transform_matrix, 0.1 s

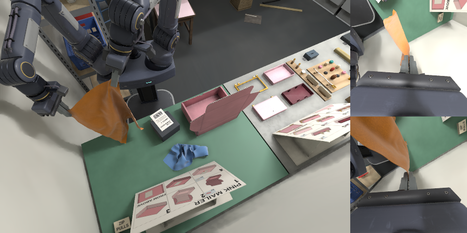R 468 -239 1172, 5 8 -100, 97 -23 3, 2. L 445 -29 1271, 22 -43 -87, 92 -20 33, 2. Base. Camera 857 116 1754, -45 6 -89, 19 98 -3
right matrix: 0.224 0.974 0.045 0.468 0.971 -0.227 0.076 -0.239 0.085 0.027 -0.996 1.172; gripper: 0.002
left matrix: 0.313 0.925 0.216 0.445 0.879 -0.196 -0.435 -0.029 -0.360 0.326 -0.874 1.271; gripper: 0.002
base: 0.000 0.000 0.000

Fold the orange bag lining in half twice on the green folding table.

right matrix: 0.086 0.996 -0.002 0.465 0.994 -0.086 -0.071 -0.249 -0.070 0.004 -0.998 1.193; gripper: 0.004
left matrix: 0.123 0.980 0.159 0.427 0.881 -0.034 -0.472 -0.019 -0.457 0.198 -0.867 1.257; gripper: 0.004
